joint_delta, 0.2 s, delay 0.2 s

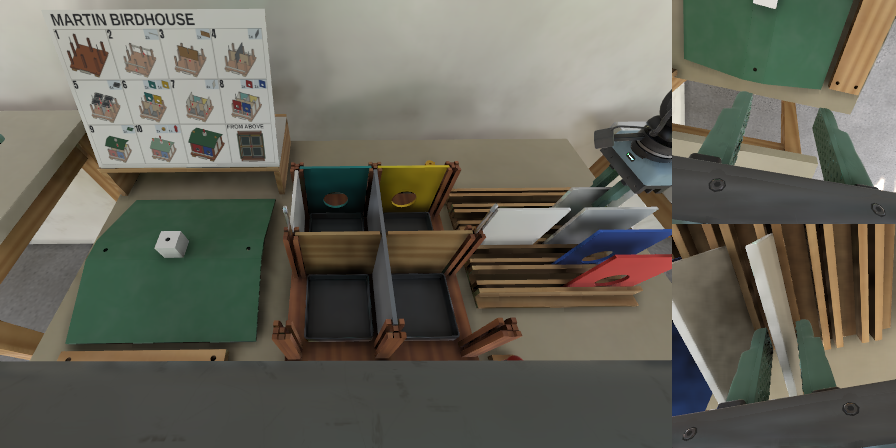R joints 124 59 -120 66 -76 72 -87, 549 -534 873, 0 0 -100, 100 2 0, 21. L joints 146 72 -99 107 -75 107 -52, 424 410 1103, -1 1 -100, -100 -2 1, 50. Torso joints 421. Base. Head 0 56. Camera 178 0 1317, 57 0 -82, 0 -100 0

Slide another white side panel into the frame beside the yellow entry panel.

R500500500500500500500480 B500500500
